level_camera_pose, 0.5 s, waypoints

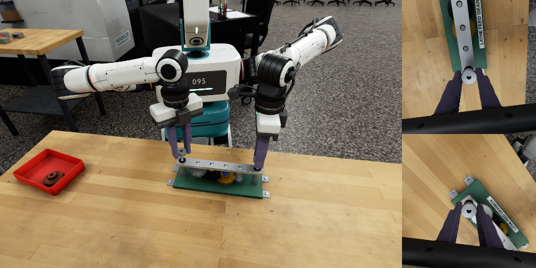R -67 454 504, 0 100 0, 86 0 51, 29. L 153 455 466, 0 100 0, 16 0 99, 28. Base. Camera 568, -1 61 79, 100 2 0
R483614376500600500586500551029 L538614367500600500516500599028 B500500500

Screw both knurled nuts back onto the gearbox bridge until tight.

R483618376500600500586500551000 L538618366500600500515500599000
